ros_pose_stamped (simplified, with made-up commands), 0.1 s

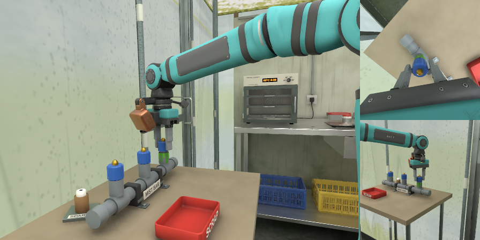R 618 -157 116, 0 0 -100, -95 30 0, 46. Camera 192 473 277, 49 -86 -10, -87 -49 -3
pose: {position: {x: 0.6178, y: -0.1575, z: 0.1157}, orientation: {x: 0.591, y: -0.806, z: 0.000, w: 0.000}}
gripper: {position: 0.0460}

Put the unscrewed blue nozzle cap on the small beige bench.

pose: {position: {x: 0.6179, y: -0.1577, z: 0.1154}, orientation: {x: 0.326, y: -0.946, z: 0.000, w: 0.001}}
